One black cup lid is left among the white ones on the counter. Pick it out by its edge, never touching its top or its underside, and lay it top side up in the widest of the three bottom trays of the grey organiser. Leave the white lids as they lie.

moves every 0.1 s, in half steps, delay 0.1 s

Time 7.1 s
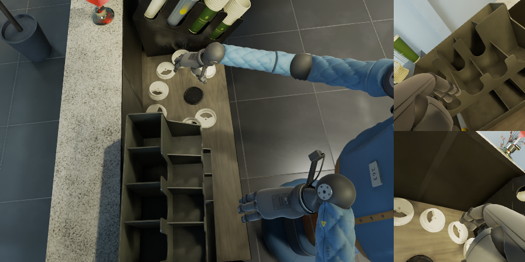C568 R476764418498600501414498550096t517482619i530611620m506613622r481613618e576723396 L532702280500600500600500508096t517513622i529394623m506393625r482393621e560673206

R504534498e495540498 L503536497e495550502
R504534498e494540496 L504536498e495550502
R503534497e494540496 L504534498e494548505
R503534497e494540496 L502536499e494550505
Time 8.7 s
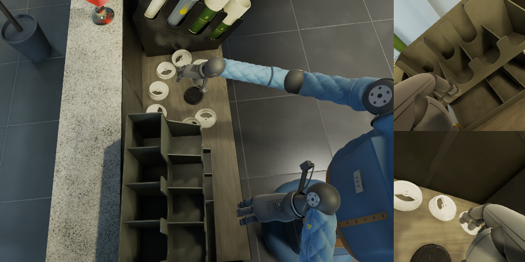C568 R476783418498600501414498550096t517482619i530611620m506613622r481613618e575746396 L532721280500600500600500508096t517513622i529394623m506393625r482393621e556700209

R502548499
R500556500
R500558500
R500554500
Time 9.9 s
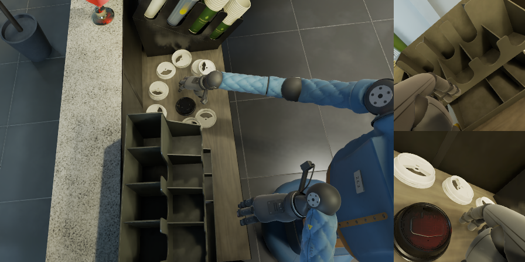C568 R475806419497600501414497550096t517481619i530611620m506613622r481613618e573749390 L532721280500600500600500508096t517513622i529394623m506393625r482393621e556700209

R505488498 L502498499
R505470498
R502444499
R500428496500496500500
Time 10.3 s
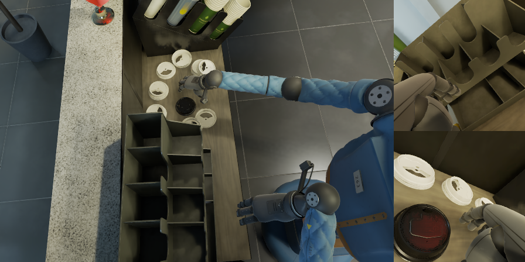C568 R475803419498600501414498550096t517481619i530611620m506613622r481613618e574749391 L531721280500600500600500508096t517513622i529394623m506393625r482393621e556700209

R494428483500488500500
R485438472500478500500
R477456464500472500500
R475474461500468500500
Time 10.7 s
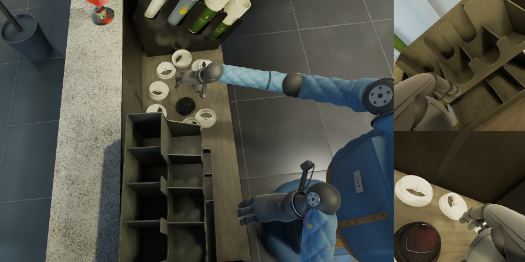C568 R473790416498600501409497542096t517481619i530611620m506613622r481613618e573747393 L532721280500600500600500508096t517513622i529394623m506393625r482393621e556700209

R477482460500468500500
R480484465500472500500
R486486474500480500500
R491490480500486500500
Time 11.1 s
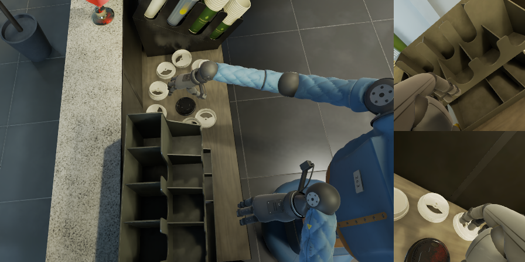C568 R467786408498600501402498520096t517481619i530611620m506613622r481613618e569743392 L532721280500600500600500508096t517513622i529394623m506393625r482393621e556700209

hold
hold
R504496498
hold
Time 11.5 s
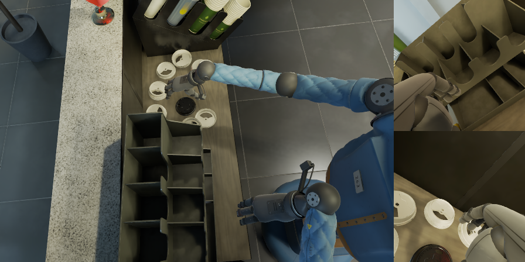C568 R465785405498600501401498514096t517481619i530611620m506613622r481613618e567741391 L532721280500600500600500508096t517513622i529394623m506393625r482393621e556700209

R504498498
R504510498
R503526497
R503542497
R503552497
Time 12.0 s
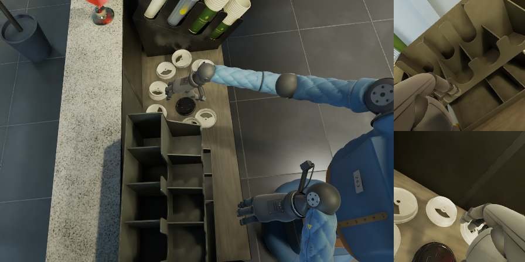C568 R465789405498600500401498514096t517481619i530611620m506613622r481613618e567742390 L532721280500600500600500508096t517513622i529394623m506393625r482393621e556700209

R504552498
R503546497
R504536498
R504528498
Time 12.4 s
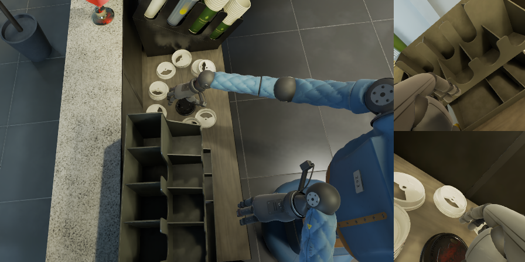C568 R465801405498600500401498514096t517481619i530611620m506613622r481613618e566743387 L532721280500600500600500508096t517513622i529394623m506393625r482393621e556700209

R504522498
R503518497
R504510498
hold
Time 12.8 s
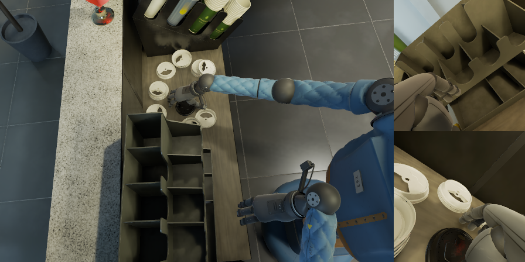C568 R465806405497600501401497514096t517481619i530611620m506613622r481613618e564742385 L532721280500600500600500508096t517513622i529394623m506393625r482393621e556700209

R507504497
hold
hold
R505500498
R505498498t501504502i500497502m500497502r500497502
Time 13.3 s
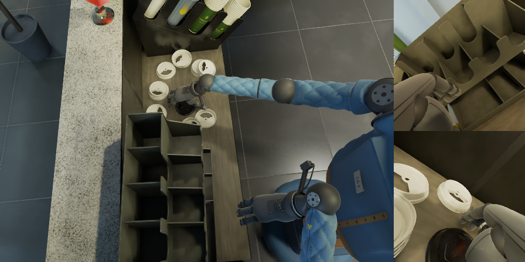C568 R465806405497600501401497514096t517481619i530611620m506613622r481613618e564742384 L532721280500600500600500508096t517513622i529394623m506393625r482393621e556700209

Rt500509504i499492504m500491503r501492503
Rt500512505i499488504m500487503r501488503
Rt500511504i499488503m500487502r501489502
R508502498499500498500t500511503i499491501m500489501r501490500
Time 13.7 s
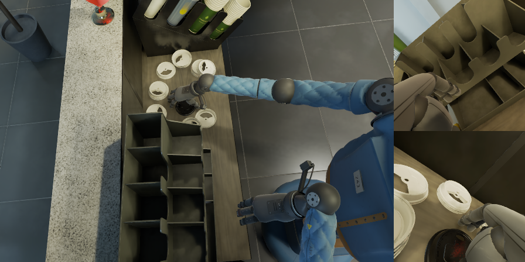C568 R465805405497600501401497514096t517485621i529604624m506608624r482605621e564742384 L532721280500600500600500508096t517513622i529394623m506393625r482393621e556700209

R508504498t500510502i499490500m500488501r501488500
Rt500503500i500496500m500487500r501489500
Rt501496499i500502500m500487500r500495500
Rm500488500r500495500
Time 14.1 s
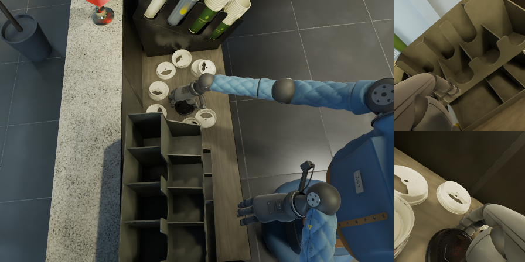C568 R465805405497600501401497514091t516490623i528596625m506599624r483592621e564742385 L532721280500600500600500508096t517513622i529394623m506393625r482393621e556700209

Rt500511503i500496501m500501501r500501500
Rt500516504i499494501
Rt500515503
Rt500511502i500497500
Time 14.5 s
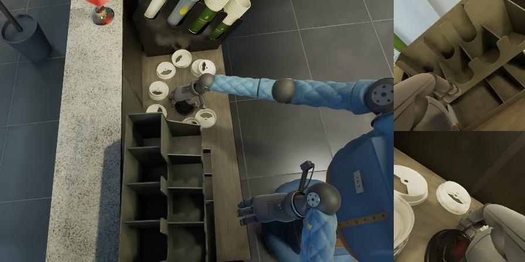C568 R465805405497600501401497514089t516489622i528595625m506595624r484589621e564742385 L532721280500600500600500508096t517513622i529394623m506393625r482393621e556700209

Ri500496500
hold
hold
R507504497
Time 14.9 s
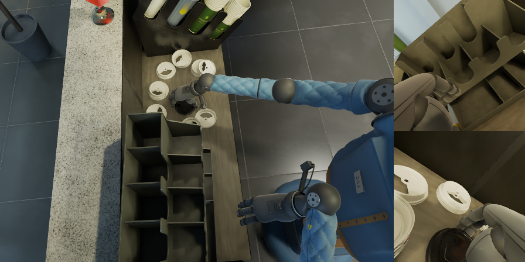C568 R465805405497600501401497514089t516491622i528596625m506596624r484590621e564742385 L532721280500600500600500508096t517513622i529394623m506393625r482393621e556700209

R507500497
R505496498
R505492498i500495501m500498500
R505480498
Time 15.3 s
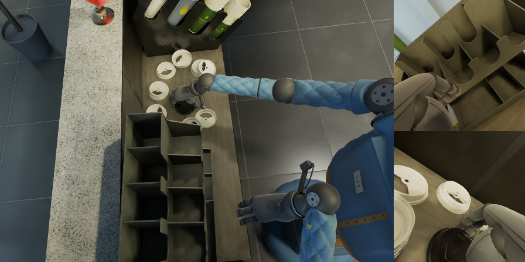C568 R465805405498600501401498514089t516491623i528596625m506597625r484590621e564742385 L532721280500600500600500508096t517513622i529394623m506393625r482393621e556700209

R506468499
R504448500501498502500
R505432496499494503500
R510420489499492503500
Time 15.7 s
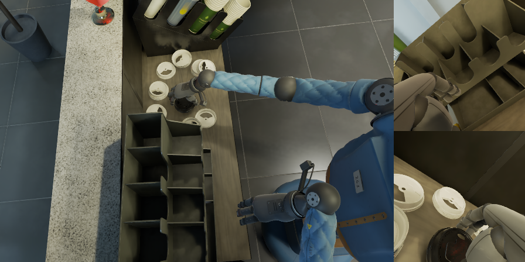C568 R465799406497600501401497514089t516492623i528597625m506597624r484590621e566743387 L532721280500600500600500508096t517513622i529394623m506393625r482393621e556700209

R519416480502490504500
R540434458500486504500
R559458438500484504500
R570482426499484503500
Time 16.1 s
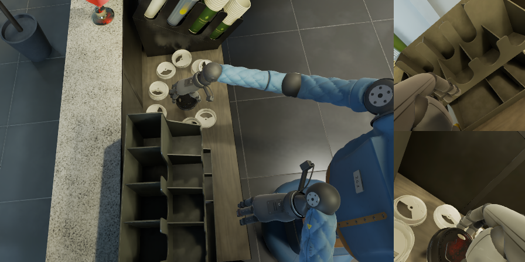C568 R469783401494600501400494506089t516492623i528597625m506597624r484590621e573746393 L532721280500600500600500508096t517513622i529394623m506393625r482393621e556700209

R573494420499484503500
R574498418499484503500e558532515
R574498418499484503500
R574500418498484501500
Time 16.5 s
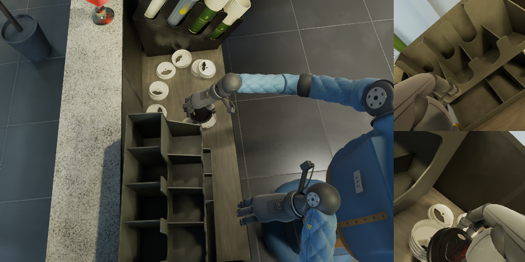C568 R487780382491600500401491493089t516492623i528597625m506597624r484590621e587755397 L532721280500600500600500508096t517513622i529394623m506393625r482393621e556700209

R572500417498484501500
R565500411497486503500
R559500407497488503500
R551500404498492505500
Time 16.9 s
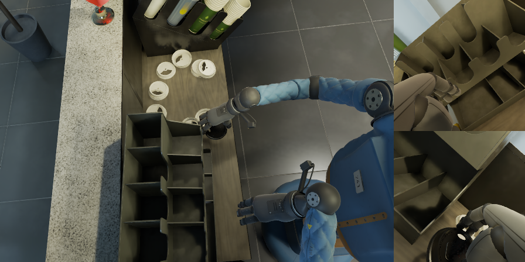C568 R501781364488599498402488482089t516492623i528597625m506597624r484590621e597761398 L532721280500600500600500508096t517513622i529394623m506393625r482393621e556700209

R543500401498494505500
R534502396498498505500
R524502394499500507500t501508502i499493501
R519500392499502507500
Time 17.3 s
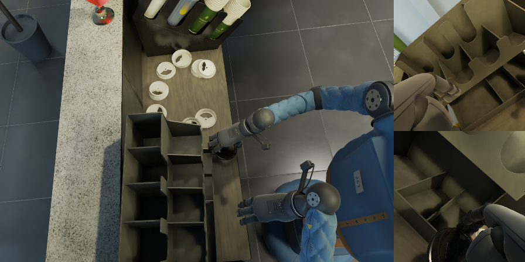C568 R509781342484599496404483479089t516492623i528597625m506597624r484590621e601767390 L532721280500600500600500508096t517513622i529394623m506393625r482393621e556700209

R514500392497504508500
R511500394498504510500
R511502394498504510500
R506502392499506512500
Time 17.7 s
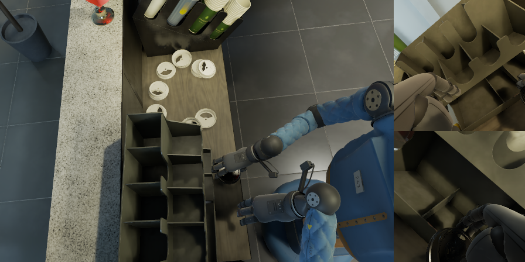C568 R511782319477597496404477482089t516491623i528596625m506597624r484590621e600774374 L532721280500600500600500508096t517513622i529394623m506393625r482393621e556700209

R499500393498508514500e479504435
R495500392498508514500e457490458
R490502397499510516500e446480463
R487502405499512516500e445478457
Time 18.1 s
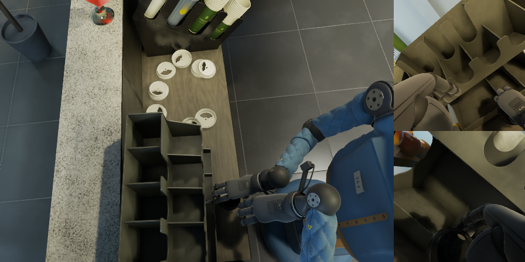C568 R510783295467594496406467489089t516491623i528596625m506597624r484590621e595775359 L532721280500600500600500508096t517513622i529394623m506393625r482393621e556700209

R487502414499510516500e462484445
R489500432497508512500e482492447
R494498454497504508500
R499498478500502504500
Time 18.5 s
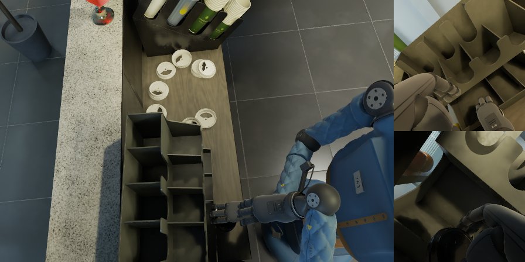C568 R507783279458591498409458496089t516491623i528596625m506597624r484590621e587772348 L532721280500600500600500508096t517513622i529394623m506393625r482393621e556700209

hold
hold
hold
hold
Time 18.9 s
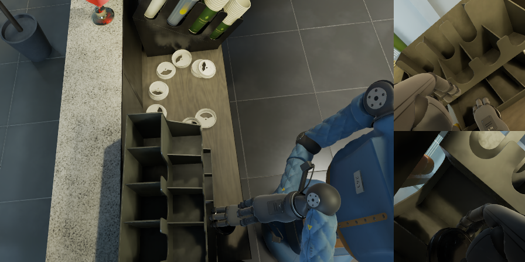C568 R507783276456590499410456497089t516491623i528596625m506597624r484590621e587771345 L532721280500600500600500508096t517513622i529394623m506393625r482393621e556700209

R501498502
R502500504
R502500504
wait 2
R485498500
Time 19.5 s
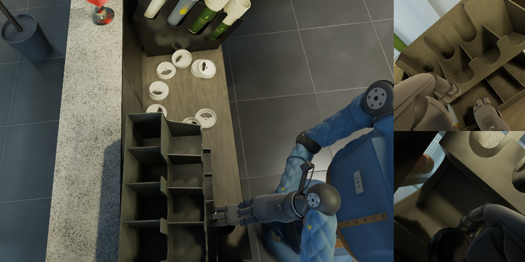C568 R506783277456590499410456497089t516491623i528596625m506597624r484590621e587771346 L532721280500600500600500508096t517513622i529394623m506393625r482393621e556700209

R467498500
R451496498
R442496498
R437496498
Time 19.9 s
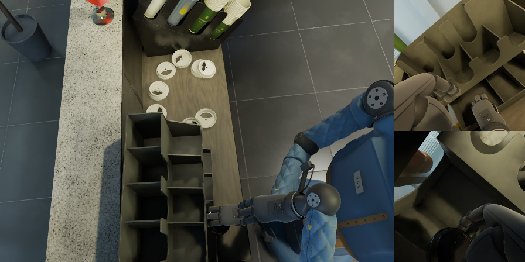C568 R500784277456590499410456496089t516491623i528596625m506597624r484590621e583769344 L532721280500600500600500508096t517513622i529394623m506393625r482393621e556700209

R436498500
R438498500e461468487
R442502498e461466487
R449510499498500496500e461464487
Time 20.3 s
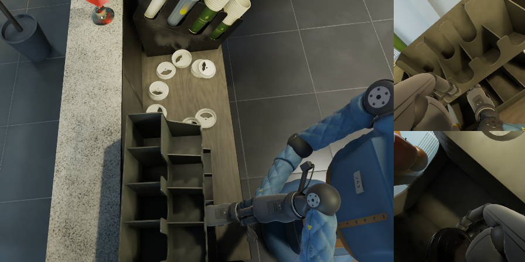C568 R485784276457590499410457496089t516491623i528596625m506597624r484590621e576764341 L532721280500600500600500508096t517513622i529394623m506393625r482393621e556700209

R458520499498500492500e460462490
R473530499500500487500e464466492
R489536501501500482500e471470494
R498536501500500480500e477472493
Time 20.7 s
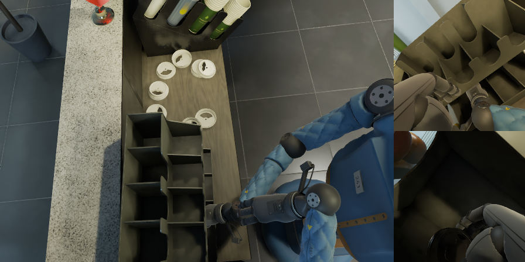C568 R476789276462593499407462497089t516491623i528596625m506597624r484590621e567756338 L532721280500600500600500508096t517513622i529394623m506393625r482393621e556700209

R498532501501500482500e478472490
R501528502501500482500e482474489
R503522501501500482500e485476487
R504518500501498482500e486478484
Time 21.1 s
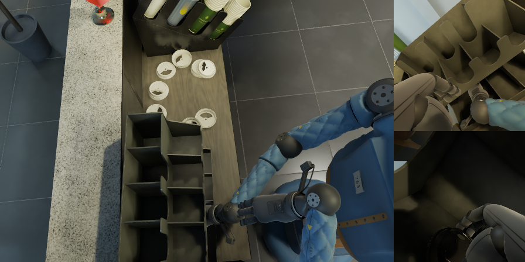C568 R475797276474597499403474497089t516491623i528596625m506597624r484590621e563751337 L532721280500600500600500508096t517513622i529394623m506393625r482393621e556700209

R504516500500500485500e488478483
R503514501500500487500e488478483
R503510501500500487500e487478482
R503510501499500489500e490480483
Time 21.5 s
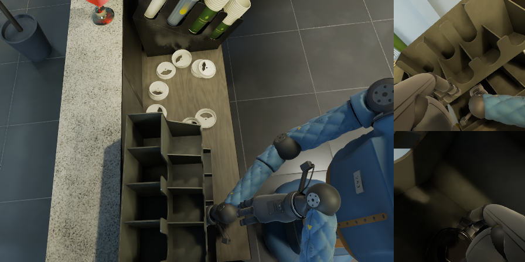C568 R476802276488599500401488496089t516491623i528596625m506597624r484590621e560746334 L532721280500600500600500508096t517513622i529394623m506393625r482393621e556700209

R503508501500500491500e493482484
Re497488488
R505504502
R505502502500500500500
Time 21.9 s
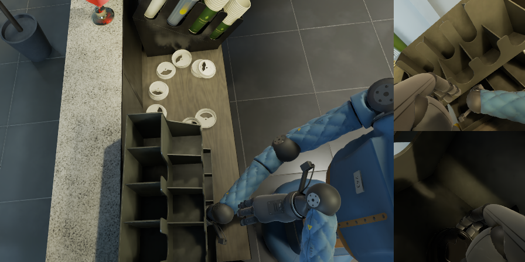C568 R476803276495600500400495496089t516491623i528596625m506597624r484590621e559743332 L532721280500600500600500508096t517513622i529394623m506393625r482393621e556700209

hold
hold
R503496501500500500500
hold
